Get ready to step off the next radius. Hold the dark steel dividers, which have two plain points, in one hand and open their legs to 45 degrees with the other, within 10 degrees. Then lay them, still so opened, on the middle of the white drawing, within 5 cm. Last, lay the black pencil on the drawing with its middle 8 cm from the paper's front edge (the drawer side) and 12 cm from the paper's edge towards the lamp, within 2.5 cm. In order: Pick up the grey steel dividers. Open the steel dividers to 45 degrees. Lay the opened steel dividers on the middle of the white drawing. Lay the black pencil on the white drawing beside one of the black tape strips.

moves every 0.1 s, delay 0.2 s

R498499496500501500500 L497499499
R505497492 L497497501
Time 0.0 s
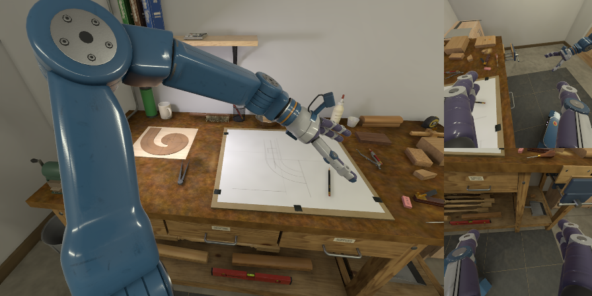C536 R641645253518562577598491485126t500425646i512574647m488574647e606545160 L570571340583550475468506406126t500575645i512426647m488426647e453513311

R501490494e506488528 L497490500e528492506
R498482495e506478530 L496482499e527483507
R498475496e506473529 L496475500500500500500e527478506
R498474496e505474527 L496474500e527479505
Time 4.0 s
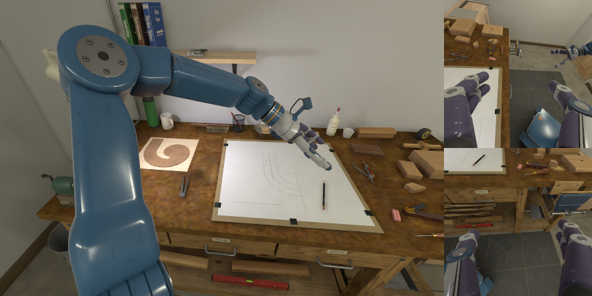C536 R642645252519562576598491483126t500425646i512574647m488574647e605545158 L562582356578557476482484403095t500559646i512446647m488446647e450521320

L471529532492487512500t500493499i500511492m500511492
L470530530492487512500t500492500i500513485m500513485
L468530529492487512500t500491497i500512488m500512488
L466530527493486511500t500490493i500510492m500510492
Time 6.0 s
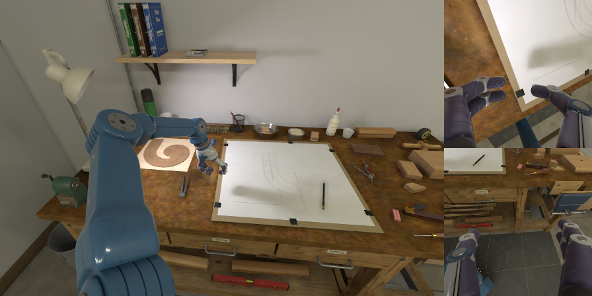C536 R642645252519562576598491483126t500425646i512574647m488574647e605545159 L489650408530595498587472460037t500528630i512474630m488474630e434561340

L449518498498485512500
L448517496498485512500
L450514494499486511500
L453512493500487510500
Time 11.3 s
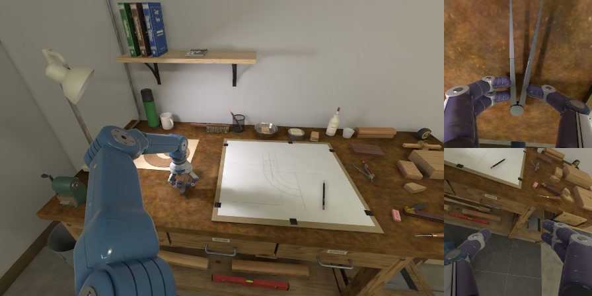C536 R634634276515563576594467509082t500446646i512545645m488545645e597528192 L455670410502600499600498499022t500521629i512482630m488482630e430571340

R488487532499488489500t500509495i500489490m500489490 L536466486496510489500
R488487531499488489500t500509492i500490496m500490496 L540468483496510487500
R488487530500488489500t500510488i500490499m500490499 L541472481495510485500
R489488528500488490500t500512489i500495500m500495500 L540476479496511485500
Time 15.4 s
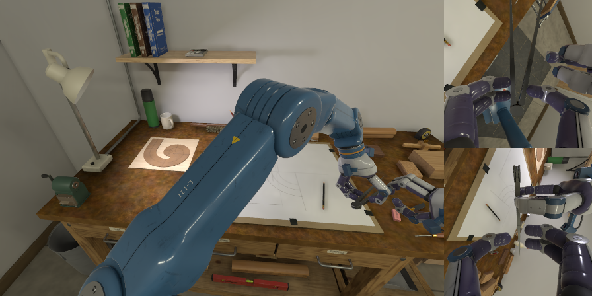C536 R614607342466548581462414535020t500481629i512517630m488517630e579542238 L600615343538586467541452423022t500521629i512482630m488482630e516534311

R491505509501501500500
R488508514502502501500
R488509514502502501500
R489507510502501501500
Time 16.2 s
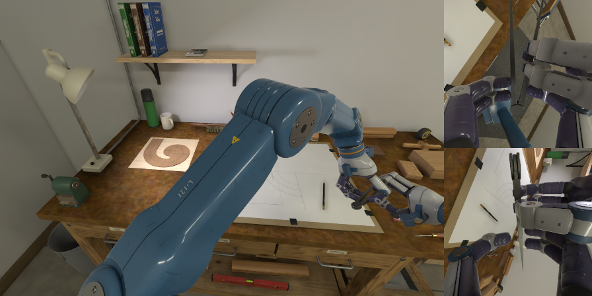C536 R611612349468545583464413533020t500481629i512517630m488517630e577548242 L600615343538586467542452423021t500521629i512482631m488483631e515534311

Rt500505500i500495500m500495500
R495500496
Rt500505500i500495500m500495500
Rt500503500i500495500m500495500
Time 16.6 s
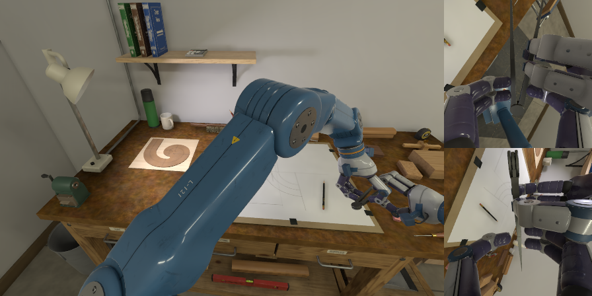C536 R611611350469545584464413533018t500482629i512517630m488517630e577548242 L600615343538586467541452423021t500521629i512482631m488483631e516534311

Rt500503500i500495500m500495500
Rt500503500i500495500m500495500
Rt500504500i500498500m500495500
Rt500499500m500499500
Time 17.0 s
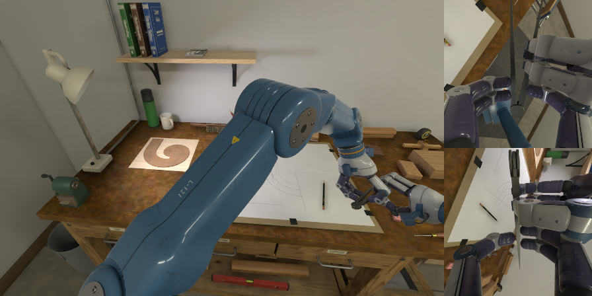C536 R611611349469545584464413533006t500487629i512510631m488510631e577548242 L600615343538586467542452423021t500521629i512482631m488483631e515534311

Rt500503498i500496498m500498498
Rt500507495i500493496m500494496
Rt500510493i500491494m500492495
hold
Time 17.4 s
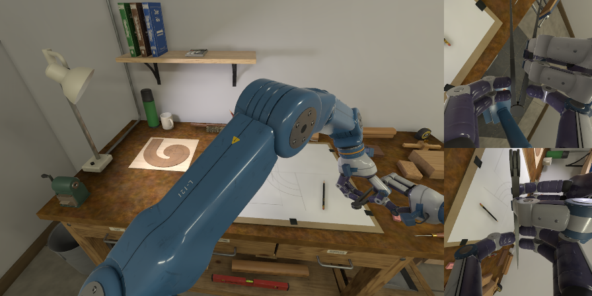C536 R611611349469545584464413533003t500488629i512509631m488508631e577548242 L600615343538586466542452423021t500521629i512482631m488483631e515534311

Rt500510494i500491495m500492496
hold
hold
hold
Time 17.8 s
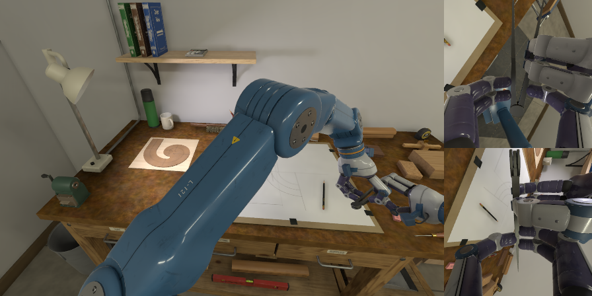C536 R611611349469545584464413533000t500490628i512508630m488506630e577548242 L600615343538586466541452423021t500521629i512483631m488483631e515534311

hold
R494501495
hold
R494500496500500500500
hold
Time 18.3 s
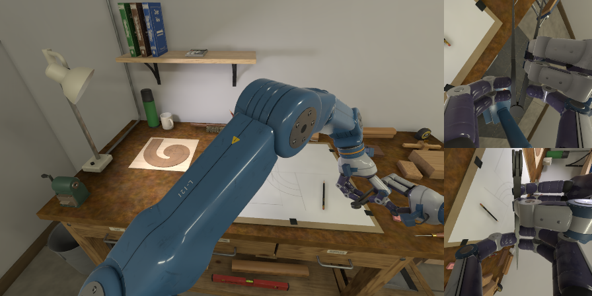C536 R611612349469545584464413533000t500490628i512508630m488506630e577548242 L600615343538586467541452423021t500521629i512483631m488483631e515534311

Lt500496499m500503498
L497500497t500497499i500502499m500502499
Lt500499500i500501500m500501500
Lt500501500i500499500m500499500
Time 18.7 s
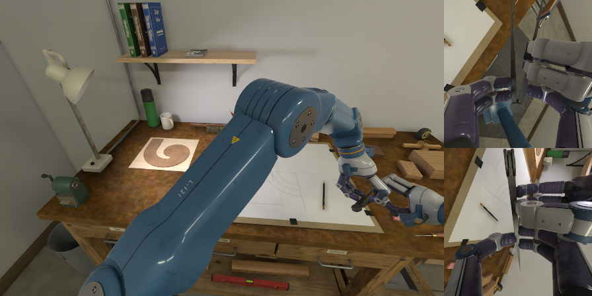C536 R611612349469545584464413533000t500490628i512507630m488507630e577548242 L600615343538586467542452423019t500520629i512483630m488484631e515534311

Lt500504500i500496500m500496500
Lt500506500i500494500m500494500
Lt500506500i500492500m500491500
hold
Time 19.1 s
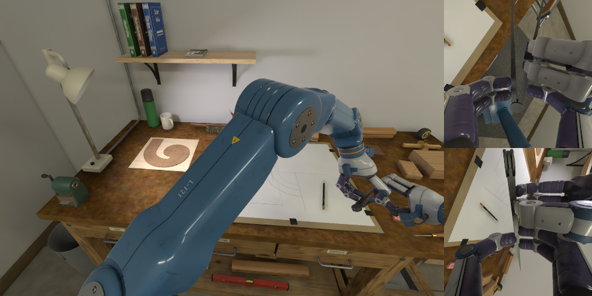C536 R611612349469545584464413533000t500490628i512507630m488507630e577548242 L600615343538586467542452423024t500523629i512481631m488482631e515534311

Lm500496500
hold
hold
hold
Rt500509495m500491494
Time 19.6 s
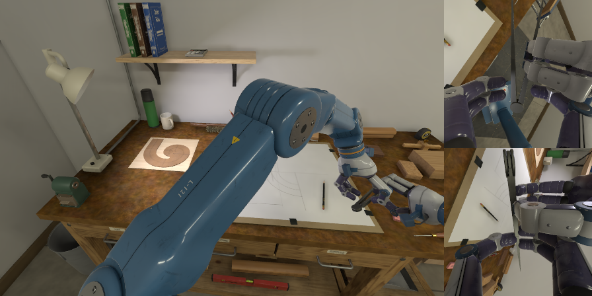C536 R611612349469545584464413533000t500490628i512507630m488507630e577548242 L600615343538586467542452423036t500528629i512474631m488474631e515534311

L497499498499500500500
R494500496503499503500 L497499498497500499500
R495501496506499505500 L497499498494500497500
R496503495508499507500 L498500498491500496500
R496504495509498508500 L498501498489500495500
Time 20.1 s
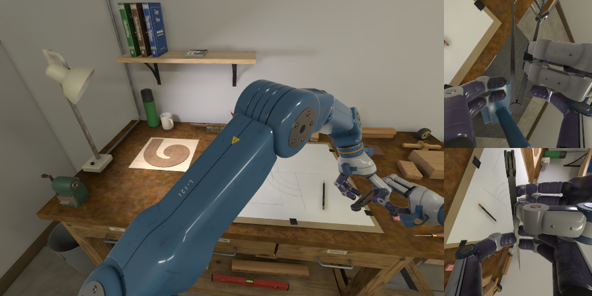C536 R611612349468542585466411530000t500490628i512507630m488507630e578548242 L601615344539585464541449424036t500528629i512474631m488474631e516534312

R495505495510498509500 L497503498487500494500
R494507494511498510500 L497505497486500494500
R493508493512498511500 L496507496485500494500
R493509493511498511500 L496508495485500494500
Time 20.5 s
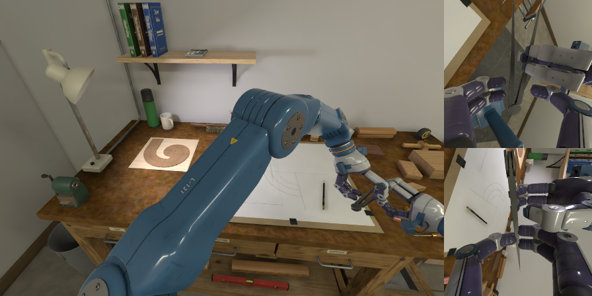C536 R611612349462525589476404516000t500490628i512507630m488507630e582554242 L602614344546574451535434434036t500528629i512474631m488474631e514539317

R494510492509499510500 L494510495486500495500
R493511491508499510500 L493510494487500496500
R492511492507499509500 L493510493488499497500
R491511492505499508500 L492510492489499498500
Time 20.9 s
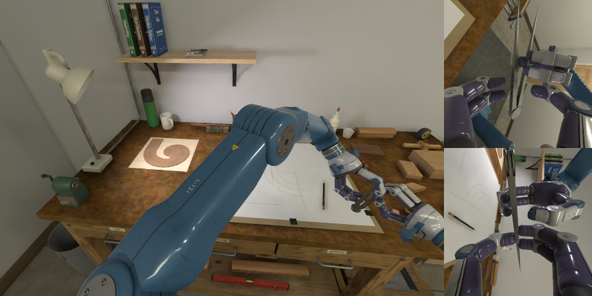C536 R612613349458503591488401498000t500490628i512507630m488507630e586564242 L603615345553558438527420447036t500528629i512474631m488474631e515548323

hold
hold
R491509491498500503500
hold
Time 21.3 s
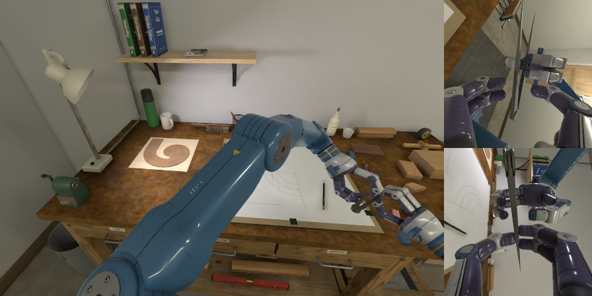C536 R612614349457493590495401490000t500490628i512507630m488507630e588572242 L604616345556550434523414455036t500528629i512474631m488474631e515554326

hold
hold
hold
R491508493
R491508493 L490509489
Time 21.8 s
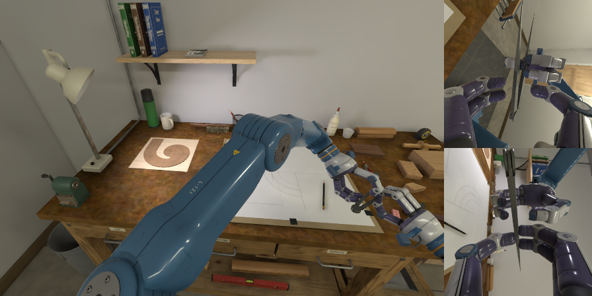C536 R612614349458492590495401489000t500490628i512507630m488507630e588572243 L604616346556550434523414455036t500528629i512474631m488474631e515554326

hold
hold
hold
L490511491t500494500i500505500m500505500
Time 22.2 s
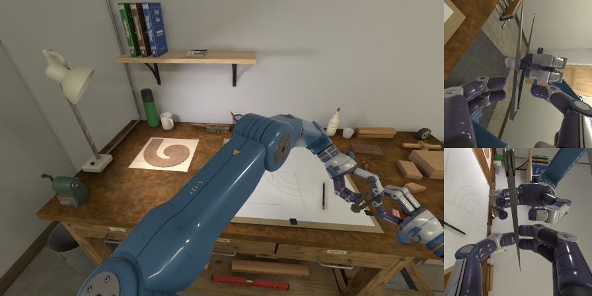C536 R612614349458492590495401489000t500490628i512507630m488507630e588572243 L604616345556550434523414455036t500528629i512474631m488474631e515554326

L489514492
Li500505500m500505500
L490510490t500497500i500505500m500505500
Li500505500m500505500
Lt500498500i500505500m500505500
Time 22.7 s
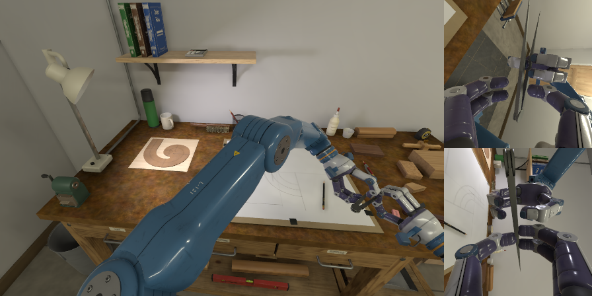C536 R612614349458492590495401489000t500490628i512507630m488507630e588572243 L603617346556550434523414455026t500522629i512479631m488479631e515556327

Lt500497500i500505500m500505500
L490508490496500503500t500496500i500505500m500505500
Lt500496500i500505500m500505500
Lt500496500i500505500m500505500
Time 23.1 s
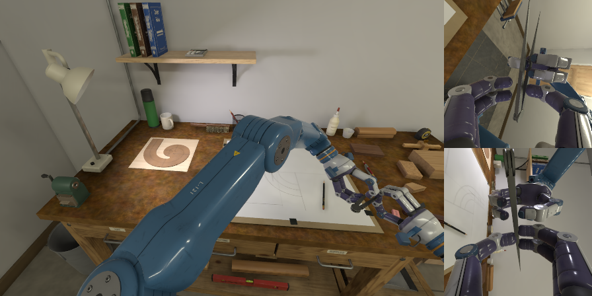C536 R612614349458492590495401489000t500490628i512507630m488507630e588572243 L603617346556550434523414455018t500520629i512485631m488484631e515556327

L490509489t500496500i500505500m500505500
Lt500496500i500505500m500505500
Lt500501500i500505500m500501500
Lt500498499i500501499m500502499
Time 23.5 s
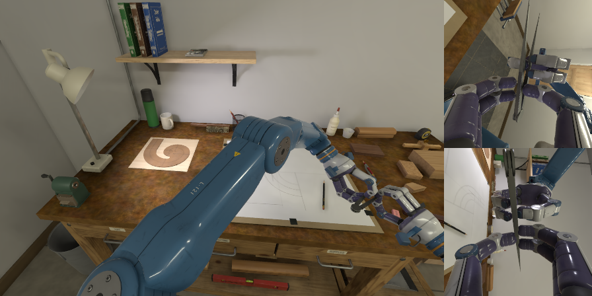C536 R612614349458492590495401489000t500490628i512507630m488507630e588572243 L603617346556549433523414455007t500515630i512490631m488490631e515556327

Lt500494496i500503497m500505497
Lt500490494i500505495m500507495
Li500506496m500508495
Lt500491495i500507496m500509495
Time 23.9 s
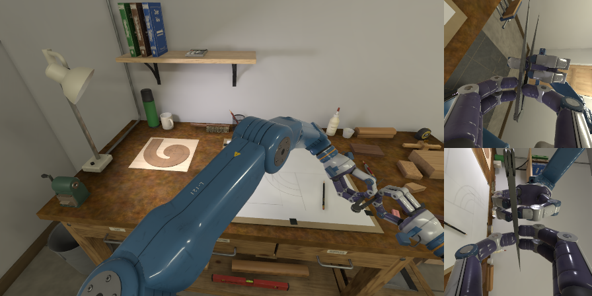C536 R612614349458492590495401489000t500490628i512507630m488507630e588572243 L604617346556549433523414455005t500514629i512492631m488491631e515556327

Li500507497
hold
Lm500508496
hold
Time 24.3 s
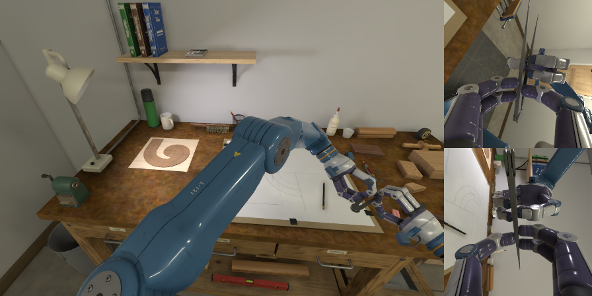C536 R612614349458492590495401489000t500490628i512507630m488507630e588572243 L604617346556549433523414455003t500513628i512493630m488492630e515556327

L489510488
L489510488497500503500
hold
hold
R493506491498502503500 L490508491497498502500
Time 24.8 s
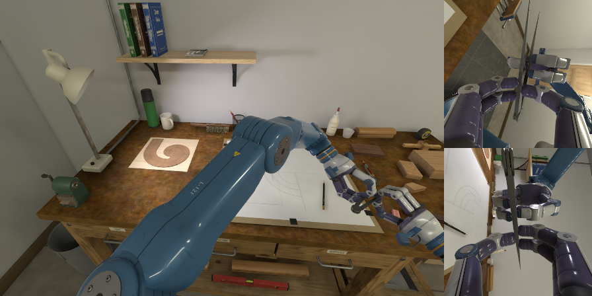C536 R612614349457492590495401489000t500490628i512507630m488507630e588572243 L603617346556549433523414455003t500513628i512493630m488492631e515556327

R495504490499505502500 L490506493497495501500
R497502489499508502500 L490505495498493501500
R498500489500510502500 L491503497498492501500t500491496m500509495
R498499489501511502500 L492501499499491500500
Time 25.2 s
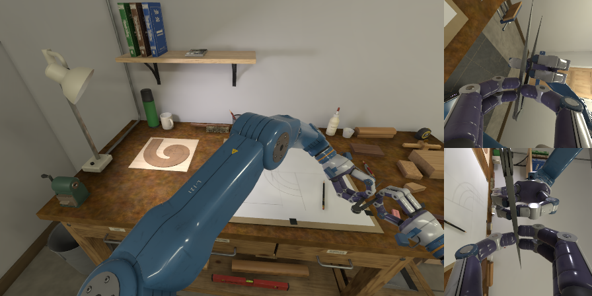C536 R612614348462491592495401489000t500490628i512506630m488507630e587569243 L603617346559549436524413457002t500513629i512495629m488493630e514554327

R498500489501511502500 L493500501499491499500
R498499490501510501500 L494498502499491499500
R498499491501509501500 L494498502500491499500
R498499492501508501500 L495498501500493499500t500490493i500506496m500506497
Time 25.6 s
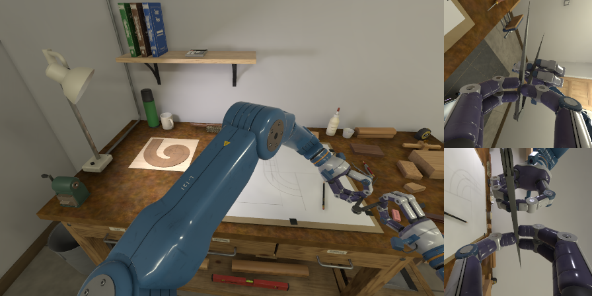C536 R614614344479490597495401488000t500490628i512507630m488507630e584561243 L602618348567547443528412461001t500513630i512495630m488494629e511548327

R497499493501507501500 L495498501500495499500
R497499495 L496498500500496500500
L497499500500498500500
R498499498500500500500
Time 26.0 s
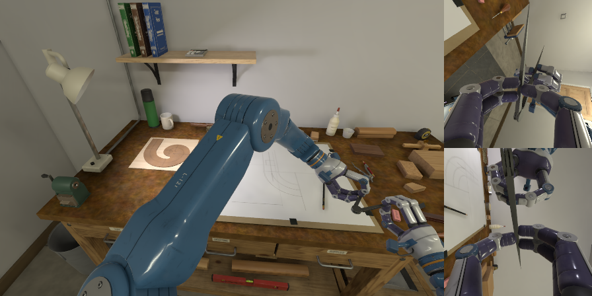C536 R614614342490488599495401488000t500490628i512507630m488507630e581557244 L601617348572546448530412463001t500512630i512495630m488494629e507544327

hold
hold
R496501498t500509495m500490493e509523500 L497501499e513528504
R496508498e509530500 L497508499m500505499e513534504
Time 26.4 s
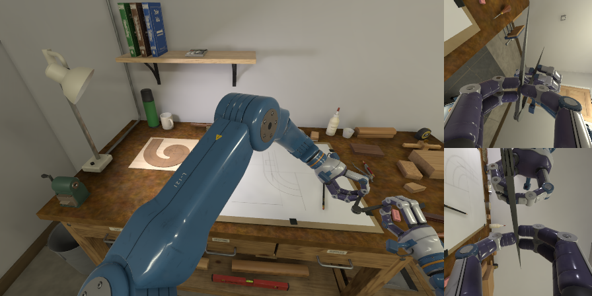C536 R614615342491488599495401488000t500490629i512507630m488507630e580557244 L601618348573546449531412464001t500512630i512495630m488494629e507543327

R497515498e510536500 L497514499e513540504
R498520499e510541500 L498520500e514545504
R498525499e511546500 L498526500e515549504
R497524498e510545500 L498524499e514548504
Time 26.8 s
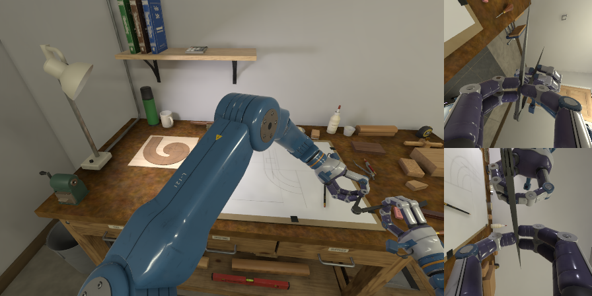C536 R614615342491488599495401488000t500490629i512507630m488507630e581556245 L601618348573546449531412464001t500512630i512495630m488494629e507542327

R497522497e510543500 L498522499e514547504
R497518498e509540500 L497518499e513544503
R496518498e509540500 L497518499e512543503
R496519498e508540500 L497519499e512544503
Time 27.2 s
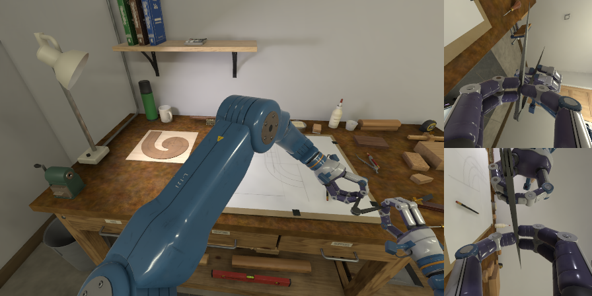C536 R615616342491488599495401488000t500490629i512507630m488507630e581557245 L601619349573546449531412464001t500512630i512495630m488494629e508544327

R497520498e509541500 L498520499e513545503
R497520498e509540500 L498519499e513544503
R497519498e508539500 L498518499t500490492e512543503
R497518498e508540500 L498518499e512543503
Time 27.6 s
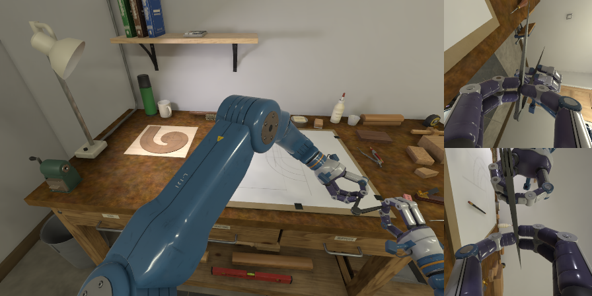C536 R615616342491488599495401488000t500490629i512507630m488507630e581557245 L601619349573546449531412464001t500512630i512495630m488494629e508543327

R497517498e508539500 L498518499e512543503
R497512499e507534499 L498512499m500504500e511539503
R497506499 L498505499
hold
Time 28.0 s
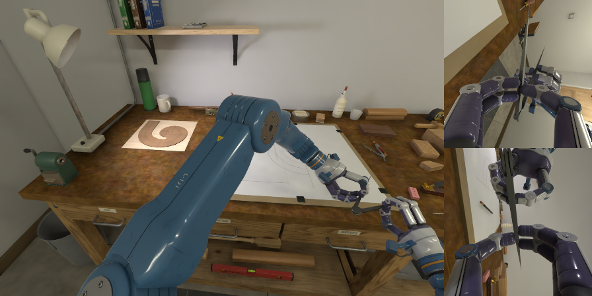C536 R615615342491488599495401488000t500490629i512507630m488507630e582557245 L601618349573546449531412464001t500512630i512495630m488494629e508543327

hold
hold
L498500499
hold
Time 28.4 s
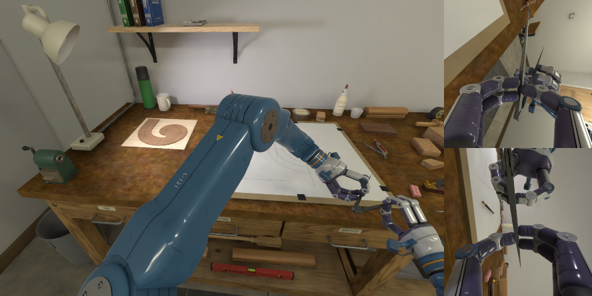C536 R615614342490488599495401488000t500490629i512507630m488507630e581557245 L601617349573546449531412464001t500512630i512495630m488494629e508544327

Ri500493497 Lt500495496i500503498m500502500
Lt500501500i500499500m500501500
Lt500503500i500497500m500498500
Lt500505500i500495500m500495500
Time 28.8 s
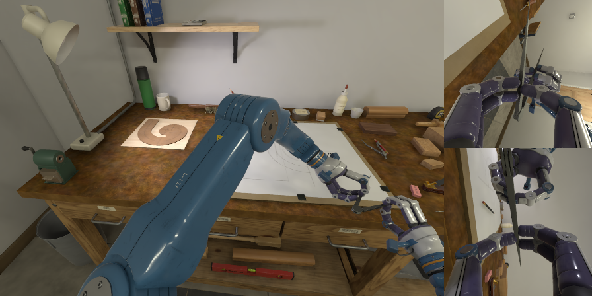C536 R615615342490488599495401488000t500490629i512507630m488507630e581557245 L601618349573546449531412464001t500513630i512495630m488494630e508544327

Lt500509499i500488500m500488500
Lt500505499m500487500
Lm500492501
Lm500498501
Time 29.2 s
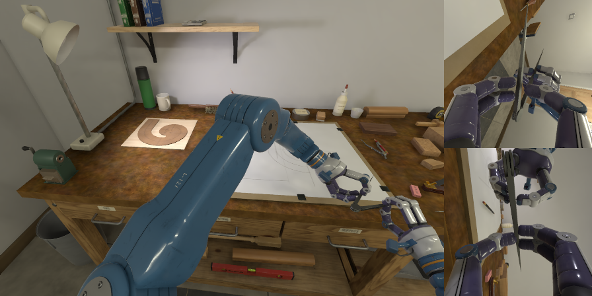C536 R615615342490489599495401488000t500490629i512507631m488507630e581557245 L601618349573546449531412464012t500518630i512489630m488488629e508544327

Lt500499500
hold
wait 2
R498498499 L498498500502501499500
R499498501500501500500 L498496502506503499500
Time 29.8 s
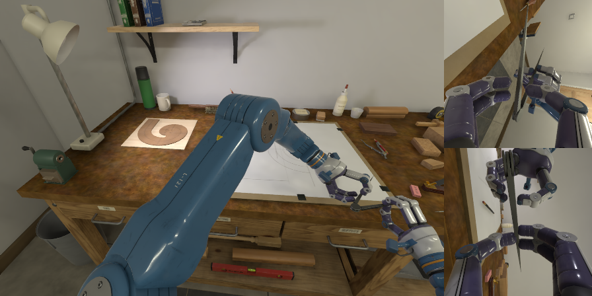C536 R615615342491488599495401488000t500490629i512507631m488507630e581557245 L601618349573546449531412464021t500520629i512482630m488482630e508544327

R500499503 L499495504510505498500
R501499505499501500500 L500493506513506497500
R502499506499502499500t500509496i500492495m500490493 L501492507515507496500
R501499506499502499500 L502493506516507496500
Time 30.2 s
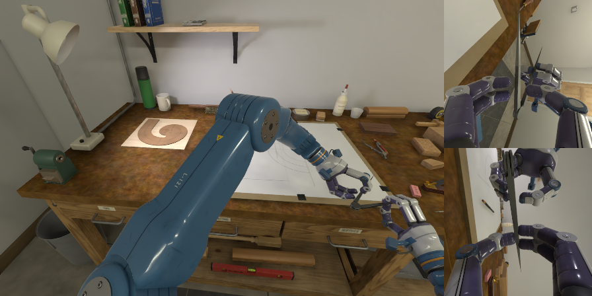C536 R616615344492489599494401488000t500490629i512507631m488507630e581558245 L602617351571550450526416453020t500519629i512482630m488482630e508544327

R501498506499502500500 L502493504516507496500
R501498506499502500500 L502493503515507495500
R501499506499502499500 L503494504515507495500
R501499506 L503495504515507496500
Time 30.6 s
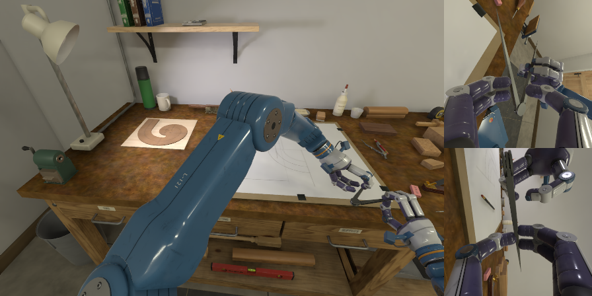C536 R618615347495491599493401490000t500489629i512506630m488507630e581559246 L603614354569557455515428432020t500519629i512482630m488482630e509542325

R501499506500502499500 L504496502515507496500
R501498506499502499500 L504496501516507495500
R501498506499502500500 L504497501515507495500
R501498506499502500500 L504497501515507495500
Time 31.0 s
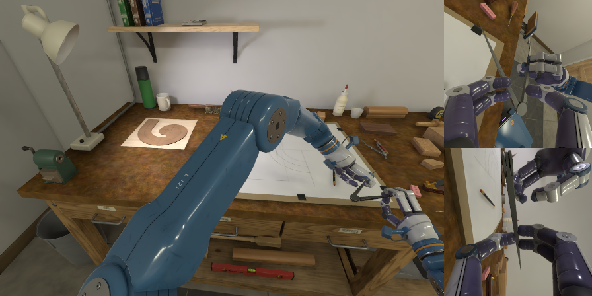C536 R620615350498492600491401492000t500489629i512506630m488507630e580561246 L606613356568562461502445416020t500519629i512482630m488482630e510541324

R501499507499502499500 L505498501515507494500
R502499507499502499500 L505498501515507494500
R502499507499502499500 L505499500515507494500
R501498506499502499500 L505501500515506494500
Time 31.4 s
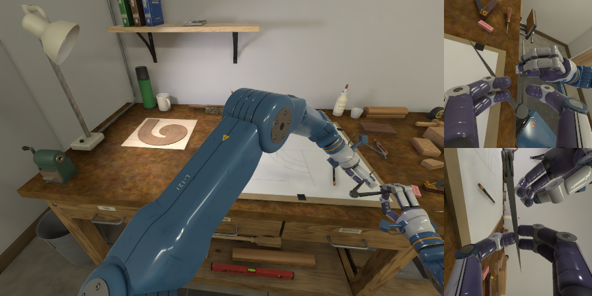C536 R622616354501494600489401494000t500489629i512506630m488507630e580563247 L609612358569565468489467406020t500519629i512482630m488482630e511540322

R501498506499502499500 L506502500516506494500
R501498506499502499500 L506503500515507494500
R501499507499502500500 L506504501515507493500
R500499507499502500500 L506505502514506493500
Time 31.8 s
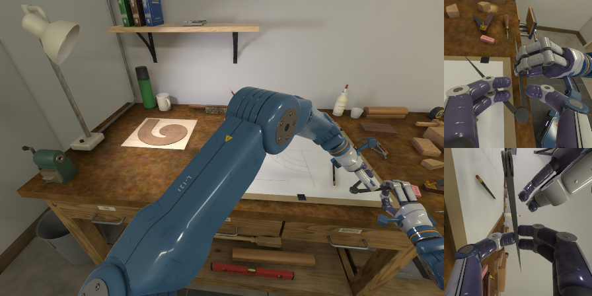C536 R625616358504495600487401496000t500489629i512506630m488507630e580565248 L613613359572566477477491403020t500519629i512482630m488482630e513539320

R500498506499502499500 L505507502514506493500
R499498505499502499500 L504507502513506493500
R498498504499502500500 L504507501512505494500
R498498503 L503507501510504495500
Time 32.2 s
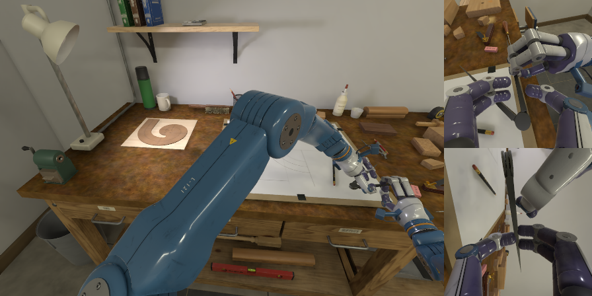C536 R627616362507497600485401498000t500489629i512506630m488507630e580569249 L616616361576563483467514407020t500519629i512482630m488482630e515540319

R497498501500501500500 L501505501507503496500
R496498499 L500503500505502497500
R494498498500500500500 L499502499
L498500498501501499500
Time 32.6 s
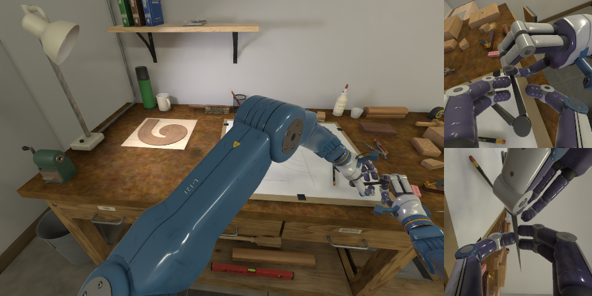C536 R628617365510498599485401499000t500489629i512506630m488507630e580572249 L619619362579560487463528411020t500519629i512482630m488482630e516543319

Rt500509495m500491495
hold
hold
hold
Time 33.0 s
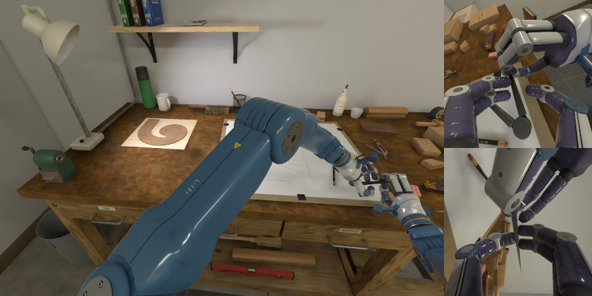C536 R629617365510498599485401499000t500489629i512506630m488507630e580572249 L619620363579560487462530412020t500519629i512482630m488482630e516544320

hold
L498498498
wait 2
Lt500499500i500501500m500501500
L497498498503501497500t500495500i500505500m500505500
L497498499505503494500
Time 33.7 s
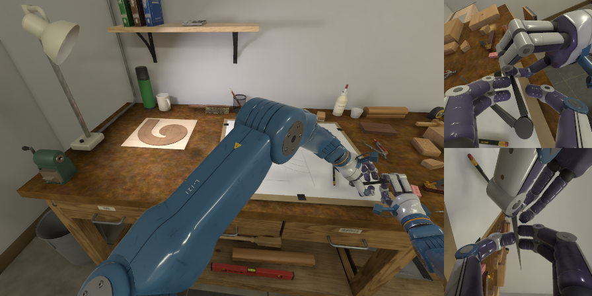C536 R629616365510498599485401499000t500489629i512506630m488507630e580572249 L619620363579560487462530412020t500519629i512482630m488482630e516544320

L497499499504502495500t500496500i500505500m500505500
Lt500497500i500505500m500505500
L497499498500500499500t500497500i500505500m500505500
L497498497t500497500i500505500m500505500
